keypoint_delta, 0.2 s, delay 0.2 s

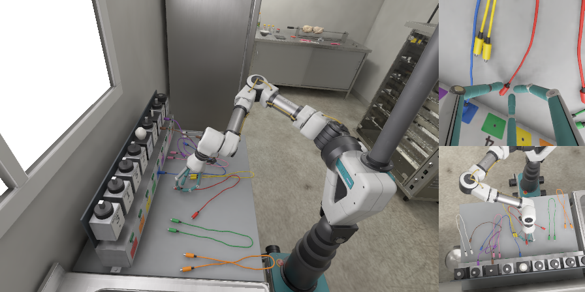R -94 755 651, -37 93 -2, 3 -1 -100, 19, tips 0 -26 199, 9 5 199, -9 5 200. Base. Camera 781, 6 61 79, 100 -9 0

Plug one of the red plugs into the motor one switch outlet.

R500515501500501504500500495t500500499i504501501m500500500
